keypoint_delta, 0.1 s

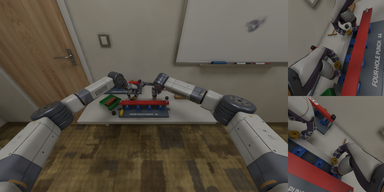R 79 467 578, 1 100 0, -2 0 100, 35, tips 15 22 124, 23 72 125, 6 72 126, -10 41 64, -21 38 57. L -81 468 578, -1 100 0, -70 0 -72, 35, tips 15 -22 125, 24 -71 125, 6 -72 125, -10 -40 65, -21 -38 57. Base. Head 0 38. Camera 528, 0 62 79, 100 0 0

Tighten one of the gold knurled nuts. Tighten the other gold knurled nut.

R500501500520500505481500496t500499500i500500500m500501500r500500502l500500501 L500501501519500493482500506t500500500i500500500m500500500r500500501l500500501 B500500500
